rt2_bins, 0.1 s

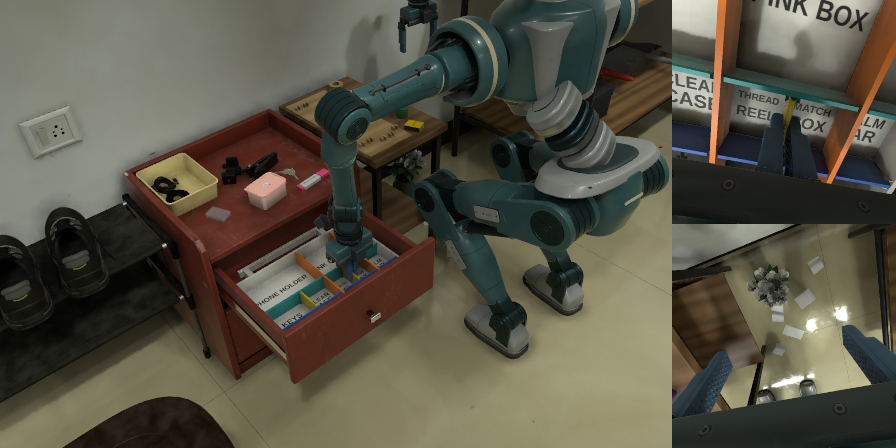R 604 -130 598, -1 0 -100, -1 -100 0, 110. L 106 496 335, 1 0 -100, 10 -100 0, 4. Base. Camera -805 1071 1386, 66 -40 -64, -56 -83 -7

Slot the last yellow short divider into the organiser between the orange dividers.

0 128 128 128 128 128 128 0 128 128 128 128 128 128 216 128 128 128
